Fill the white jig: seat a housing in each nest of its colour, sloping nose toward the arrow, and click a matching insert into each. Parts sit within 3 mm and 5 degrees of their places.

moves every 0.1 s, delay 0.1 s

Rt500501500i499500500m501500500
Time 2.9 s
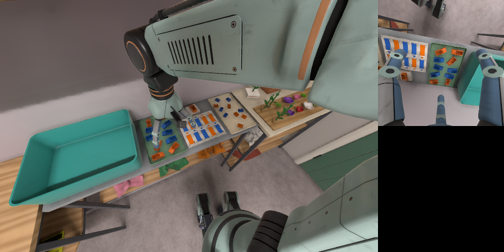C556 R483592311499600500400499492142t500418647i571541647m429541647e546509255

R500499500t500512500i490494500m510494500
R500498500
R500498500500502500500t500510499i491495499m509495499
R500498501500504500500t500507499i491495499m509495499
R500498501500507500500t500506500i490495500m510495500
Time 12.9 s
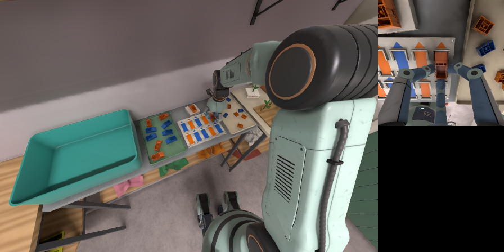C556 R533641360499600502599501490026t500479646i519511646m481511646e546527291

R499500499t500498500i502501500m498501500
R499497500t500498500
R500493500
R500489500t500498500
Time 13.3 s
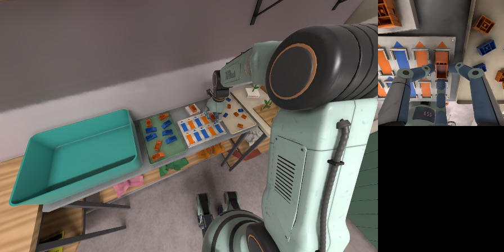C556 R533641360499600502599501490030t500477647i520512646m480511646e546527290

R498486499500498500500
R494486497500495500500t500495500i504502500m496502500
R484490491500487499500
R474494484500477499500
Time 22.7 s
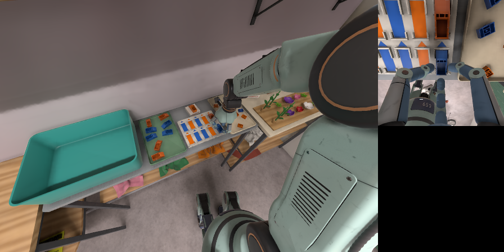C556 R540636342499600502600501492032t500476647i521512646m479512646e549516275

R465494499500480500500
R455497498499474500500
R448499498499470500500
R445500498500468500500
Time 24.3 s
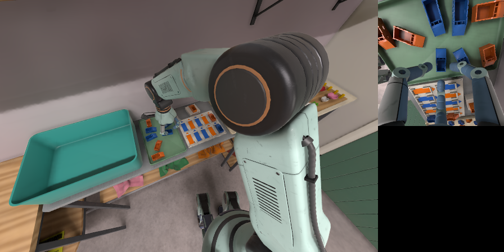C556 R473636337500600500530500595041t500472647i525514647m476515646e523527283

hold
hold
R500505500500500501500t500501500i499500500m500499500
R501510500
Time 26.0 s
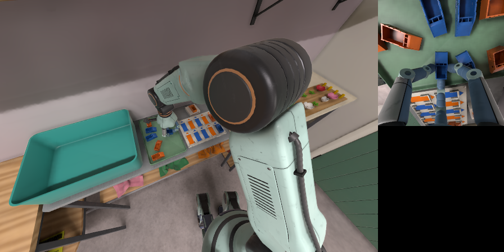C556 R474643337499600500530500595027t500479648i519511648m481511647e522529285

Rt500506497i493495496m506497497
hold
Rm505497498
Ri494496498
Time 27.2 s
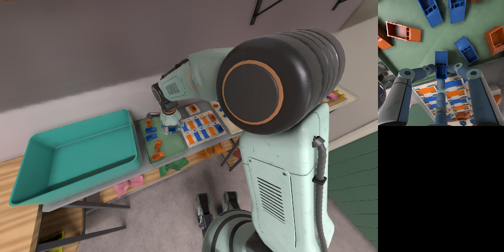C556 R480637336499600500548501588026t500480647i518511647m482511646e526526283

R551497494500542500500
R552498494500542500500
R552499495500543500500
R550501495500541500500
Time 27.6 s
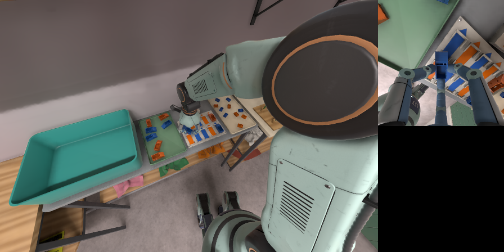C556 R505636334498600501593502536026t500480647i518511647m482511646e539518276

R543502495500535499500
R535502496499528499500
R522504497499519499500
R512505498500510499500
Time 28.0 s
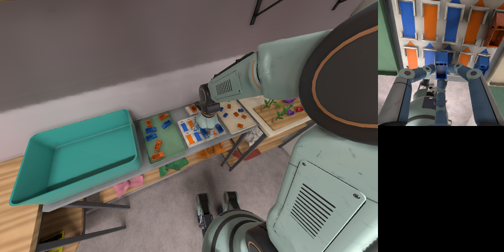C556 R520637333498600501600502496026t500480647i518511647m482511646e544516273

R505503499500504500500
R501500500500501500500
hold
hold
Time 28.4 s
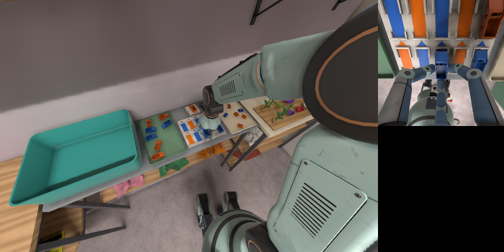C556 R522638332499600501599501489026t500480647i518511647m482511647e545516273

hold
R500504501501499499500
R500508501
R500508501
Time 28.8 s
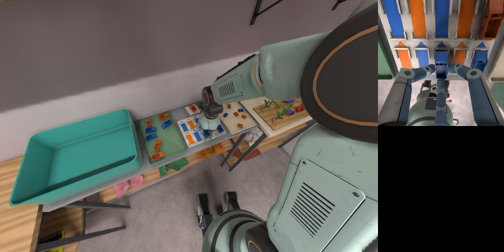C556 R522639333500600501600501490026t500480647i518511647m482511647e544516274

R500507500
R500505500
R500503500
hold
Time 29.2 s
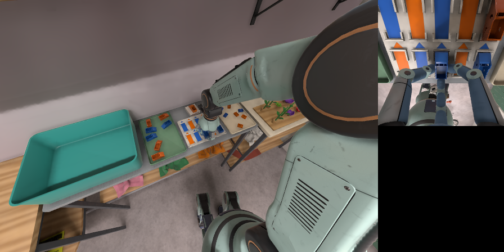C556 R522641333500600502600501490026t500480646i518511647m482511647e544517275

R500501500
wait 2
Rt500502500i497497499m503498499
R500500500t500499500i499500500m501500500
R500499500t500498500i502501500m498501500
R500498500t500497500i503502500m497502500
R500494500
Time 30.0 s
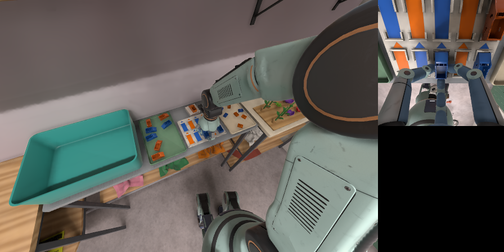C556 R522641333500600502600501490029t500478647i519512647m480511647e544517275

R500490500
R497486501500497500500t500499500i501500500
R493486503500493500500t500495500i504501500m496502500
R485490507500484500500
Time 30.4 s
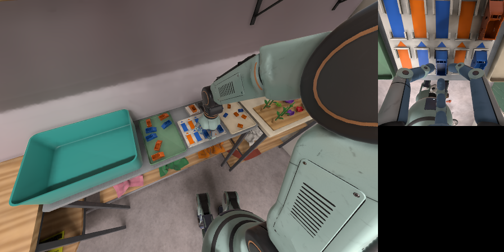C556 R521637333499600502600501492033t500476647i521513647m478513647e545516273

R476494510500474500500
R465497514500464500500
R459499516500458499500
R458500517500456500500m500500499
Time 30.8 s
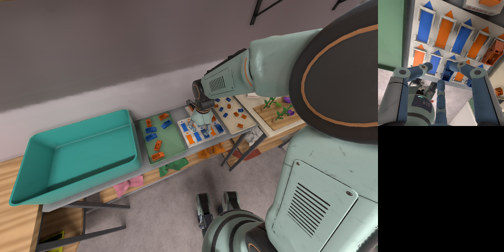C556 R511634337499600502596500529041t500472647i524514647m475515647e541517275

R458500517500454500500
R457501517500454500500
R457501517500454500500
R459501516500456500500
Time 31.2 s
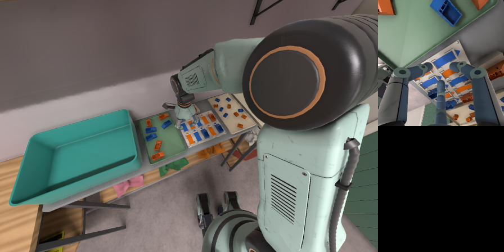C556 R492634344499600501556499583041t500472647i525514647m475515646e532524283

R460502516500457500500
R465503514500463500500
R472503511500470501500
R482504507500480501500
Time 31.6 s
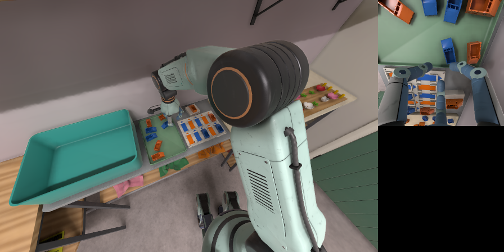C556 R474635351500600500492500600041t500472647i525514647m475515646e521534290

R490504504500489500500
R496503502500495500500
hold
hold
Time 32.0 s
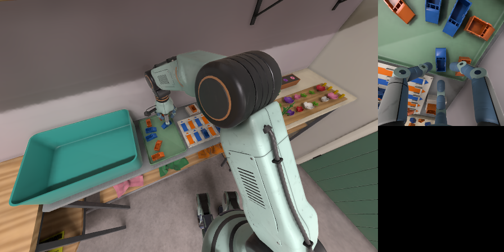C556 R470636352499600500477500597041t500472647i525514647m475515646e519536291

hold
hold
R500504500
R500509499
R500511499
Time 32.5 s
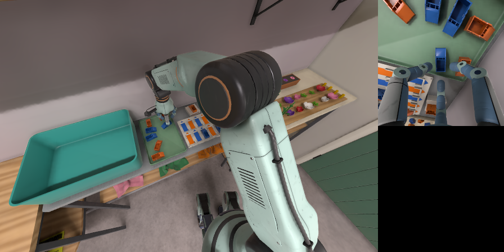C556 R470637352499600500477500597041t500472647i525514647m475515646e519536291

R499510500
R497507498
R495503495
R493500493
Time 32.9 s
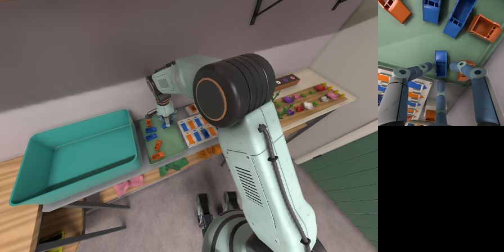C556 R469641352499600500477500597041t500472647i525514647m475515646e518537292

R493500493
hold
R499502500t500503499i497498499m503498500
R501504501t500504499i495497498m504498499
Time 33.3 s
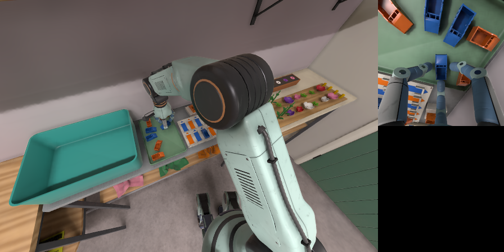C556 R467641349499600500477500597041t500472647i525514647m475515646e517537291

R502505502t500505498i493496497m505497498
R502504501t500504499m504498499
Rt500503499i496498499m503498499
R500500500
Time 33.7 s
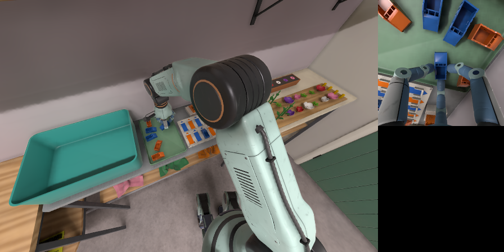C556 R468643350499600500477500597029t500477645i518511644m480512645e517538292

Rt500501500i499500500m501500500
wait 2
Ri499499500m501499500
hold
Rt500502500
Rm502499500
R500499500i498498500
R501495500t500502499i497498499m503499499
R503490500500503500500t500503499m503498499
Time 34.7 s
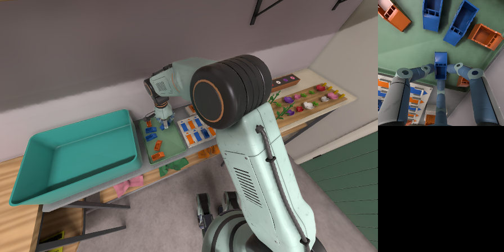C556 R468642350499600500477500597029t500478646i518511645m480512646e517538292

R510487500500511500500
R518488500500521500500i497498499
R527490501500533500500
R534494501500542500500i496498499m503498499
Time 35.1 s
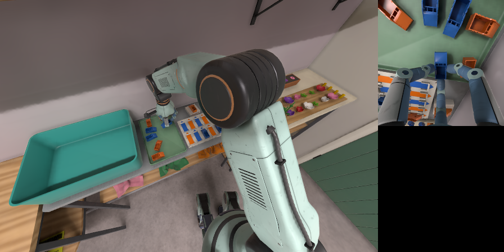C556 R473637350499600500500500600028t500478646i518510645m480511646e522533290

R538497501500545500500t500503499
R540498501500547500500
R540498501500547500500
R540499500499547499500
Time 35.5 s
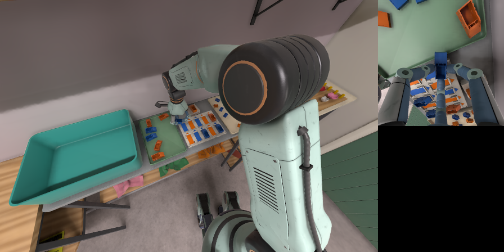C556 R488636351499600501557500582027t500478646i518511646m480511646e529529288

R540501500499547499500
R538501501500545499500
R533502501500540499500
R526502501500532500500
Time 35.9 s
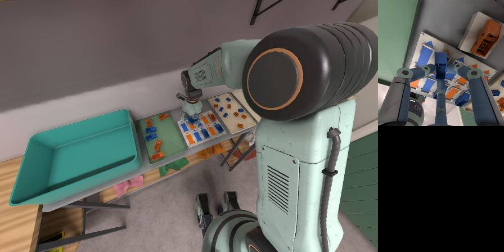C556 R507636351500600500598500520027t500478646i518511646m480511646e537525286

R518504500500522500500
R510504500500512499500
R504503500500505499500
hold
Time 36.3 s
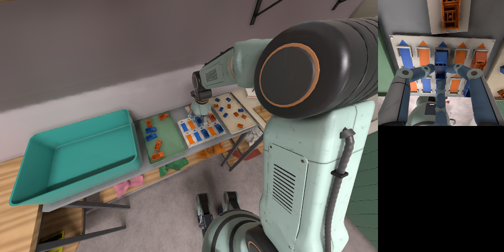C556 R513637351500600500600500491027t500478646i518511646m480511646e539525286

hold
Ri497497498m504499499
hold
hold
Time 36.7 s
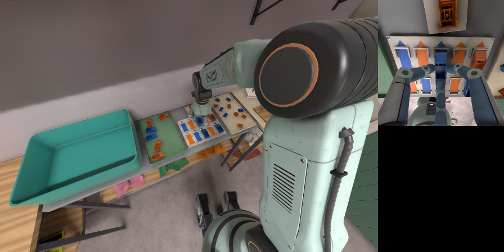C556 R514638351500600500600500491027t500478646i518510645m481512646e539525286

R500504500501500500500
R500507500
R500507500
R500506501
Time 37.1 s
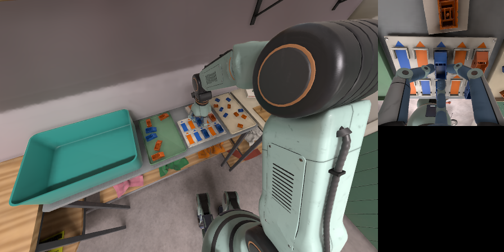C556 R514640351500600501600500491027t500478646i518510645m481512646e539525287

R500505501
R500503500
hold
R500501500
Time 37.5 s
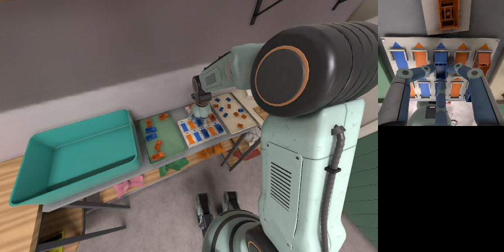C556 R514641352500600501600500491027t500478646i518510645m481512646e539526288

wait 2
R500500500t500502500i497498499m502498499
Rt500501500i499499500m501499500
R500499500t500499500i501501500m499501500
R500498500t500497500i502501500m498502500
R500493500
R500488500
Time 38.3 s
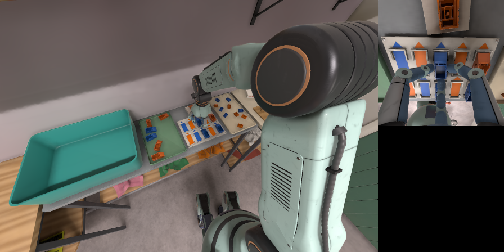C556 R514641352500600501600500491031t500476646i519511645m480513646e539525287

R498487499500496500500t500499500i502501500m498500500
R494488497500491500500t500496500i505503501m496502501
R487492492500481500500t500496500i505503501m496502501
R481496488500470500500t500496500
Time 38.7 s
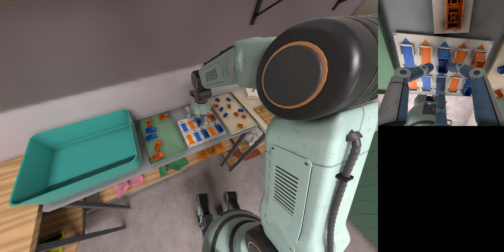C556 R512635351500600501600500501037t500473646i522513646m477514646e539523285

R475498485500461500500m498501500
R472499483499455500500i502501500
R471499482499453500500i501501500m499500500
R471499482500453500500
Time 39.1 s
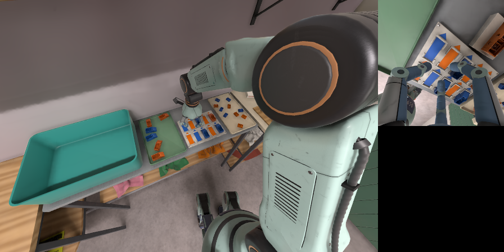C556 R499634342500600501576500565043t500470646i526515646m475515646e535522281

R471500482500454500500
R470500482499452500500
R471500483499453500500
R471500483499453500500
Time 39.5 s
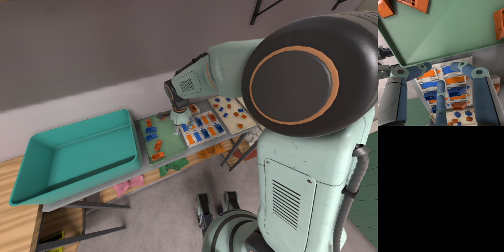C556 R487634335500600501516499599044t500470646i526515646m474515647e531522279

R471501482499452500500
R472501483500453501500
R471501483500452501500
R471501482499453500500
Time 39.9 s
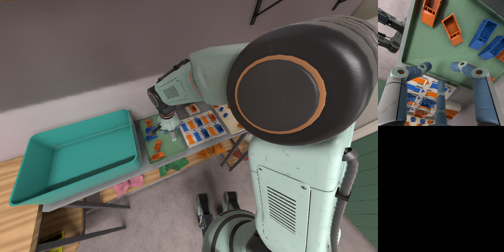C556 R476634328499600501455499589044t500470646i526515646m474515647e528522278

R472501483499455500500
R473502484500455500500
R476502487500461500500
R481502489500469500500
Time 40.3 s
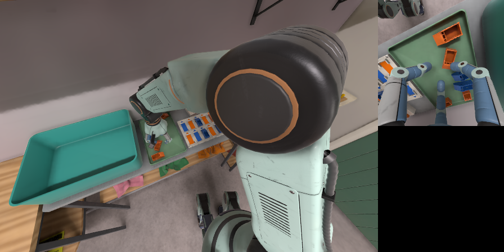C556 R464635320500600500409500541044t500470646i526515646m474515647e522524276

R488504493500480500500
R493504496500488501500
R496502498499494501500
hold
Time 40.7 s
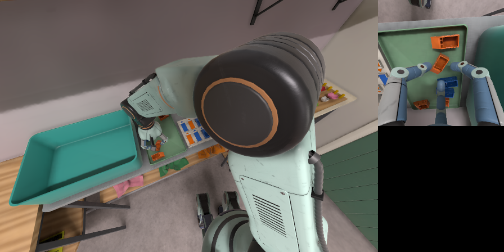C556 R459636317499600500401499514044t500470646i526515646m474515647e518525276

hold
hold
hold
R500505500501501500500t500498500i502501500m498501500
R500511500501502500500
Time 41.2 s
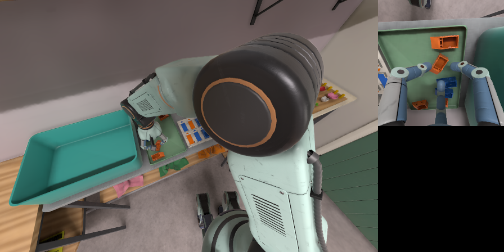C556 R459637317499600499401499515044t500470646i526515646m474515647e518525276

R500514500
R500514500t500501500m500499500
R500511500t500504500i495497499m505497499
R500506500i497498500m503498500
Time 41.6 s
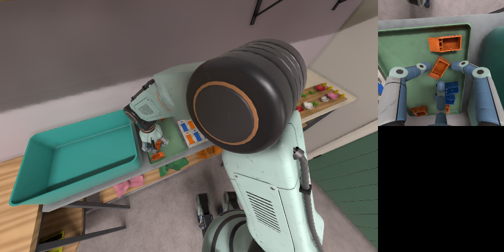C556 R459642317499600500401499516047t500469646i527516646m473515647e516527278

Ri496498499m504498499
Rt500499500i501500500m500501500
Rt500500501i500500501m500501500
Rm499500501
Rt500505500i497498500m503498500
Rt500506500i496497500
Rt500506500i495497500m504498500
